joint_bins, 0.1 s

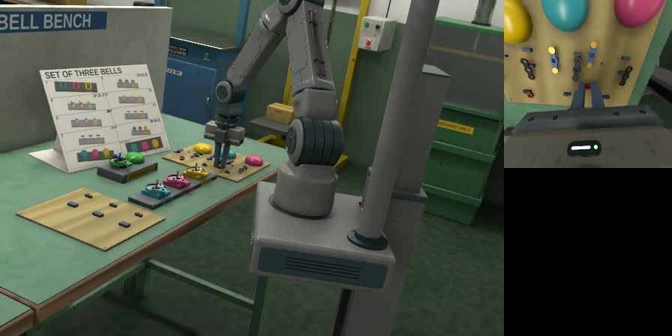R joints 74 33 19 121 -21 29 -115, 283 -360 15, 0 0 -100, -97 26 0, 11. Torso joints 482. Base. Camera 225 1330 595, -2 -95 -32, -99 -3 15

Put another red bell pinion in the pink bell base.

129 126 129 128 129 130 127 16 128 128 128 128
